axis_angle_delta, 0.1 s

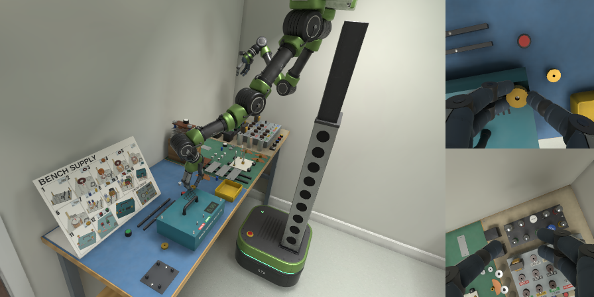R 534 -264 1243, 37 -4 -93, -26 -96 -6, 42, tips 0 -30 145, 12 29 147, -12 29 146. L 330 623 897, 1 1 -100, -26 -96 -1, 15, tips 0 16 145, 12 -15 146, -12 -18 146. Base. Camera -145 1382 1556, 37 -81 -46, -88 -46 9

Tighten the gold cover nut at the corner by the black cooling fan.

right position: 0.0 -0.1 0.0; rotation: 0.92 0.38 -0.05 0.1; gripper: 4.2; thumb: 0.0 0.0 0.0; index: 0.0 0.0 0.0; middle: 0.0 0.0 0.0
left position: -0.2 0.0 0.1; rotation: -0.01 0.01 -1.00 37.0; gripper: 0.1; thumb: 0.0 -0.7 -0.2; index: 0.0 0.7 -0.2; middle: 0.0 0.6 -0.2
base: 0.0 0.0 0.0
